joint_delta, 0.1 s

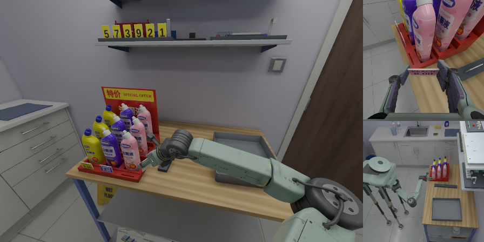R joints 38 94 -77 128 -95 53 21, 603 337 134, 20 70 -68, 97 -26 1, 63. Torso joints 616. Base. Camera 241 34 555, 83 33 -46, 37 -93 0

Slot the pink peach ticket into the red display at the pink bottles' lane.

R487539502554399531715492 B500500500
